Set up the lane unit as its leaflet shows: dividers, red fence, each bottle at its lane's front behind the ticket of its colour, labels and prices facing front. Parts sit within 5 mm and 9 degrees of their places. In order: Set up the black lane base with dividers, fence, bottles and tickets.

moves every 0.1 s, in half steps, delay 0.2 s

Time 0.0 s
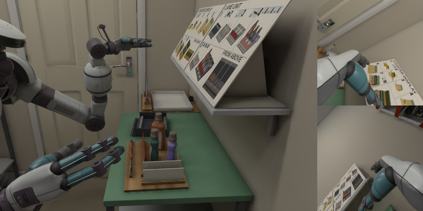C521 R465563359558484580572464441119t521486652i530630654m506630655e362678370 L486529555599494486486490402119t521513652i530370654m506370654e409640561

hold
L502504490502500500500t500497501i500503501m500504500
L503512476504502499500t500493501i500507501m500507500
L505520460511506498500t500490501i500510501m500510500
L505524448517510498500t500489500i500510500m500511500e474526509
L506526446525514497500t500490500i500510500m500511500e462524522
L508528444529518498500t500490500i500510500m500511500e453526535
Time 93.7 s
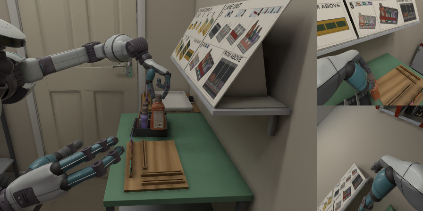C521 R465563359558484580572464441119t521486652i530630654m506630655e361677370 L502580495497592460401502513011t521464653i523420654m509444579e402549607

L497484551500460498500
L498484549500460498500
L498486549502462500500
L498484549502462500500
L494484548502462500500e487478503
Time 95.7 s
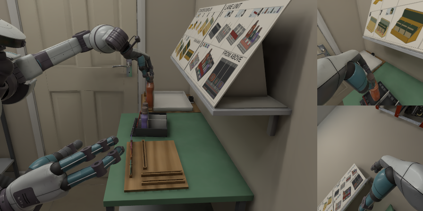C521 R465563359558484580572464441119t521486652i530630654m506630655e361678370 L489572542539591488465502406011t521464653i523420654m509444579e389534613

L496514499502498502500
L498506500t503485496
hold
hold
hold
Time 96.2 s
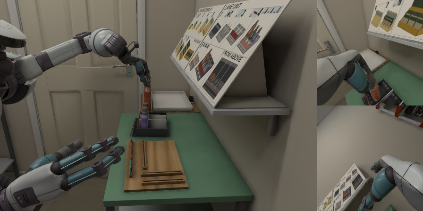C521 R465563359558484580572464441119t521486652i530630654m506630655e362678370 L487577543538592491470503405011t521464653i523420654m509444579e390536613

L498506498
L497512497498498500500
L497524497
L498532500
L498542500e501516504
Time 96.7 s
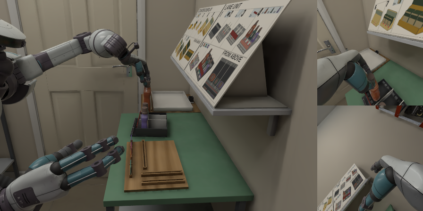C521 R465563359558484580572464441119t521486652i530630654m506630655e362678370 L486579542538592491471503404011t521464653i523420654m509444579e390536613

L498546500e501516504
L498546500e501516504
L496542501e502516502
L496530499
L498518500
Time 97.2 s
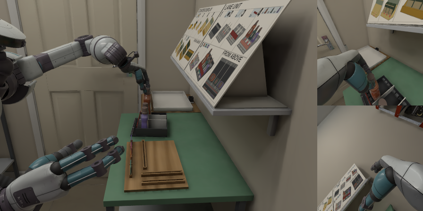C521 R465563359558484580572464441119t521486652i530630654m506630655e362677370 L486589542538592491471502404011t521464653i523420654m509444579e391541614

L500510500
L500508500
hold
hold
hold
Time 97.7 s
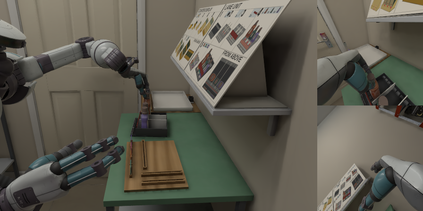C521 R465563359558484580572464441119t521486652i530630654m506630655e362678370 L486594542539592490471502404011t522464653i523420654m509444579e391543614

Lt501492498i501507498
Lt499500500i500501500
Lt500501500i500499500
hold
Lt500501500i500499500
Li500499500
Lt500505500i499495500m500500501
Lt500506500i499494500m500501506
Lm500500507
Lm500500507
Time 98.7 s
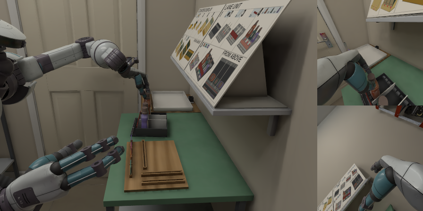C521 R465563359558484580572464441119t521486652i530630654m506630655e362678370 L486594542538592491471502404016t521467653i523417654m509444579e391543614

L500492500t500495500i500503500m500501509
L500476500t500491500i501507500
L498462491500502500500t500488500i501510500
L492458470500508500500t500496500i501509500e504474491
L486468444502516500500t500497500i500504500e514476485
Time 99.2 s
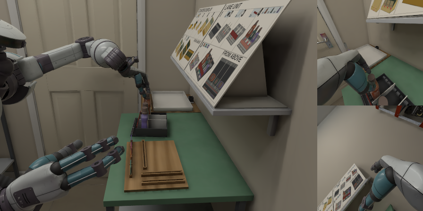C521 R465563359558484580572464441119t521486652i530630654m506630655e362678370 L486593542538592491471502404017t521467653i523415654m509446591e391543614

L482486422502526500500t500501500e518482482
L479506411502534500500t500496499i500502499e520492482
L479516407502538500500t500499500i500500501
L477520407502540500500t500499500i500499500
L479526407502540500500t501494499i501506499m500500498e527508479
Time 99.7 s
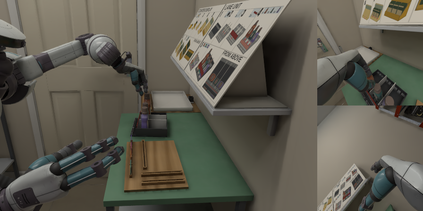C521 R465563359558484580572464441119t521486652i530630654m506630655e362678370 L482587527536592485455503411006t521461653i524423654m509446592e394538611

L481530410502540500500t500501500i500501500m500500501e525504481
L482538412502540502500t501495499i501506499m500500499
L484544415502540502500t499502501i499498501m500500501
L485550417500540500500t500498500i500502500e528528484
L487556421500538500500t499502501i499497501e526524485
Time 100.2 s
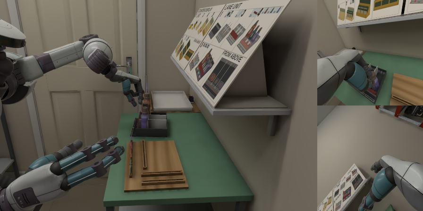C521 R465563359558484580572464441119t521486652i530630654m506630655e362678370 L476594504529593477428505431002t522458653i524426654m509446592e401539605

Re502500500 L489560428500538500500
L491562437502534500500t500502500i500498500
L494560454500526500500
L496560471500516500500
L499544485498510500500
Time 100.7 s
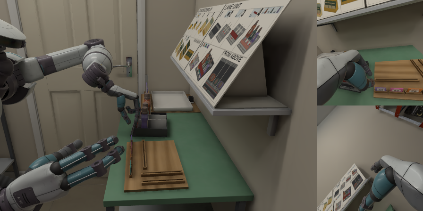C521 R465563359558484580572464441119t521486652i530630654m506630655e362677370 L473607484519594471409506459003t521459653i524425655m509446593e409545600

L499528494
L500516500
hold
hold
L500502500
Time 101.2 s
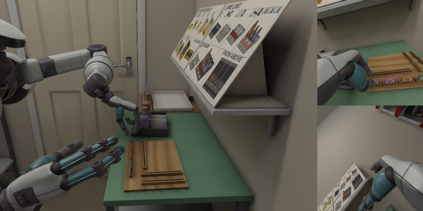C521 R465563359558484580572464441119t521486652i530630654m506630655e362678370 L472618480517594469406506466004t521460653i524425655m509446593e412553599

hold
hold
L500508502
L500518502
L498526502e502508498
